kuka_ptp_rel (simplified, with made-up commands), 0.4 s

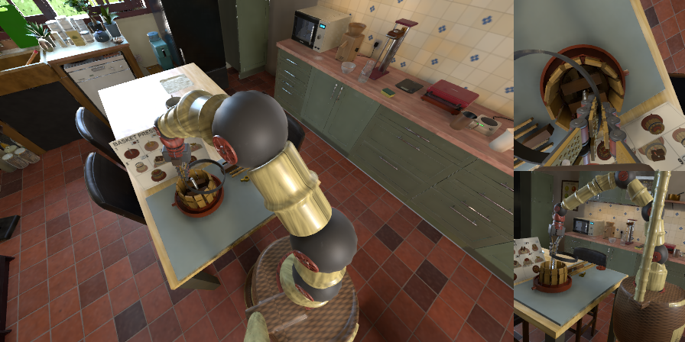R joints -29 15 23 87 8 50 -146, 559 331 249, 3 14 -99, 18 97 15, 5. Torso joints 356. Base. Camera 46 172 911, 53 -19 -82, -33 -94 0

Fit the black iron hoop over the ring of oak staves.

PTP_REL {A1 -2.72, A2 5.33, A3 -1.09, A4 -5.74, A5 0.90, A6 0.51, A7 2.54}
GRIP(0.4)
